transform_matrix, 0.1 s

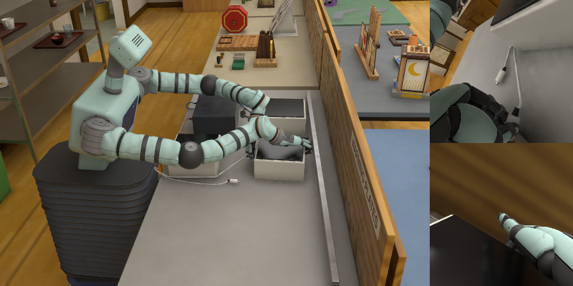R 786 9 61, 25 29 -92, 97 -13 22, 0, tips 54 81 67, 19 72 89, 4 72 94. L 620 15 48, 18 -6 -98, 34 94 0, 5, tips 21 -36 102, 18 -56 106, 6 -51 106. Base. Camera 701 -1369 934, -14 85 -51, 99 13 -6
right matrix: 0.059 0.966 0.251 0.786 0.947 -0.134 0.292 0.009 0.316 0.220 -0.923 0.061; gripper: 0.000; thumb: 0.054 0.081 0.067; index: 0.019 0.072 0.089; middle: 0.004 0.072 0.094
left matrix: -0.924 0.335 0.182 0.620 0.329 0.942 -0.062 0.015 -0.192 0.003 -0.981 0.048; gripper: 0.005; thumb: 0.021 -0.036 0.102; index: 0.018 -0.056 0.106; middle: 0.006 -0.051 0.106
base: 0.000 0.000 0.000

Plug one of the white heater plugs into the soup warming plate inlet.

right matrix: 0.055 0.962 0.268 0.793 0.949 -0.134 0.287 0.010 0.312 0.238 -0.920 0.060; index: 0.019 0.061 0.086; middle: 0.004 0.069 0.093
left matrix: -0.936 0.310 0.167 0.617 0.306 0.951 -0.051 0.018 -0.175 0.004 -0.985 0.047; gripper: 0.000; thumb: 0.020 -0.071 0.076; index: 0.016 -0.028 0.094; middle: 0.003 -0.028 0.091
